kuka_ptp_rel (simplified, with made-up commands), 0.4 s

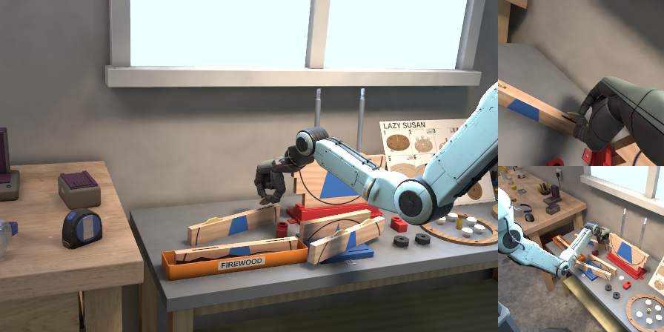R joints 0 25 79 -4 -60 7, 777 3 73, 12 0 -99, 99 -12 12, 0, tips 22 45 128, 25 63 131, 8 54 76, -14 51 68. Torso joints 598. Base. Camera -282 992 638, 72 -62 -31, -64 -77 6

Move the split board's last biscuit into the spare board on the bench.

PTP_REL {A1 0.09, A2 0.18, A3 -3.17, A4 -0.26, A5 2.49, A6 0.72}
